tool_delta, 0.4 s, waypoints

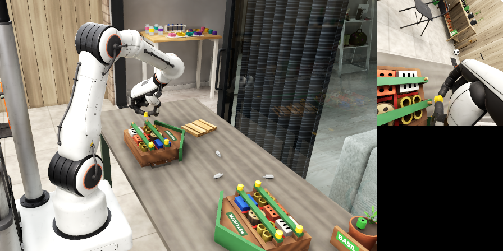R -158 615 1340, 10 95 29, -95 1 31, 3, tips 24 48 154, 26 81 156, 9 64 89, -14 61 79, -31 59 72. Base. Camera 720, 2 44 90, 100 -4 0

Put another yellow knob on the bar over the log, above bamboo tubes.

R500499502500499500497t502511495i502490495m500500500r500500499l501500501 B500500500
